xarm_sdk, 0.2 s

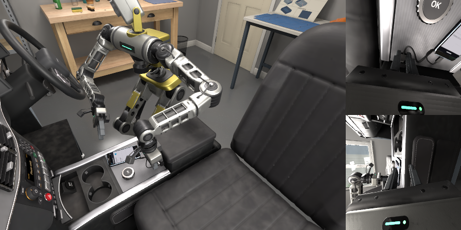R 429 151 91, 48 81 -33, 14 -44 -89, 30. L 375 440 82, -12 3 -99, -26 -97 0, 15. Base. Camera 684 805 751, -58 -50 -65, -66 75 2
right.set_servo_cartesian([429.1, 151.0, 90.9, -110.4, -19.0, -23.9])
right.set_gripper_position(232)
left.set_servo_cartesian([375.0, 440.3, 81.8, -180.0, 6.9, -15.0])
left.set_gripper_position(114)
base.move(0.0, 0.0, 0.0)

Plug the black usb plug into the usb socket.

right.set_servo_cartesian([428.6, 151.1, 91.2, -110.3, -19.0, -23.8])
left.set_servo_cartesian([362.4, 444.6, 79.8, -180.0, 9.9, -14.4])
left.set_gripper_position(0)
